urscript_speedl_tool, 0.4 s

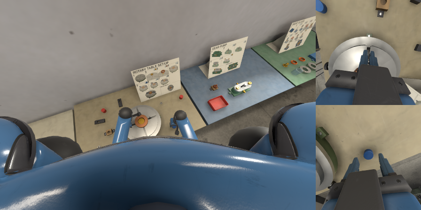R 139 844 214, 0 100 0, 100 0 5, 60. L -230 790 198, -20 98 -7, -32 0 95, 8. Base. Camera 899, 0 91 42, 100 0 0

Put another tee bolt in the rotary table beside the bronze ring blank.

speedl(in_tool([-0.001, 0.000, 0.083, 0.00, 0.01, 0.00]), a=5) # right
rq_move(125) # right
speedl(in_tool([-0.074, 0.006, -0.016, 0.00, 0.00, 0.00]), a=5) # left
rq_move(255) # left
set_base([0.000, 0.000, 0.000])
